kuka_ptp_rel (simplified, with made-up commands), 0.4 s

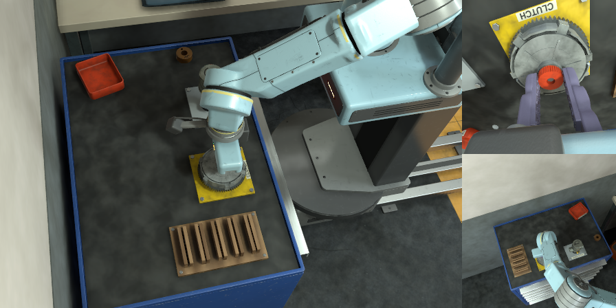R joints -68 53 -52 102 35 62 160, 488 295 65, 0 0 -100, 7 100 0, 24. Torso joints 542. Camera 653 800 935, -18 -49 -85, -97 23 7

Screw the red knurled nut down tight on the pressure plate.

PTP_REL {A1 -1.81, A2 1.60, A3 -3.34, A4 -0.08, A5 1.33, A6 2.92, A7 2.64}
GRIP(18.6)
SET_torso({t1 -1.6})
